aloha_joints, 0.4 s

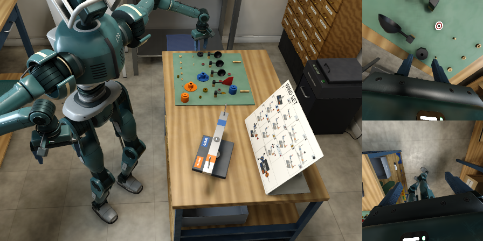R joints 136 101 -112 135 -79 113 -104, 258 -387 300, 0 -1 -100, -62 -78 1, 110. L joints 102 119 -121 75 89 -68 -70, 115 713 70, 1 1 -100, -46 -89 -1, 49. Torso joints 489. Base. Camera 927 -685 1182, -37 56 -74, 81 58 4
[1.788, 2.080, -2.111, 1.309, 1.557, -1.194, -1.220, 0.44, 2.375, 1.764, -1.947, 2.349, -1.379, 1.968, -1.818, 1.00, 0.489, 0.000, 0.000, 0.000]

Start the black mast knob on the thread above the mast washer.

[1.865, 2.063, -2.212, 1.266, 1.547, -1.156, -1.228, 0.44, 2.371, 1.768, -1.952, 2.352, -1.386, 1.963, -1.820, 1.00, 0.492, 0.000, 0.000, 0.000]
